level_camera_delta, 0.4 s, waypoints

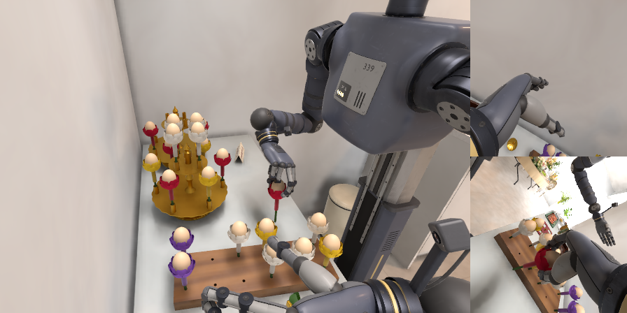R 142 491 604, -11 91 -40, 55 -28 -79, 45, tips 15 16 124, 24 75 126, 6 77 125, -10 42 59, -22 40 53. L 24 284 198, -74 16 65, 67 10 74, 96, tips 15 12 123, 21 -106 124, 4 -106 125, -13 -107 122, -28 -104 102. Base. Camera 691, 2 53 85, 100 -3 0

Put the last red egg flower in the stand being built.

R461489591500526500485t500506499i500497500m500498500r500499501l500500500 L500500500 B500500500
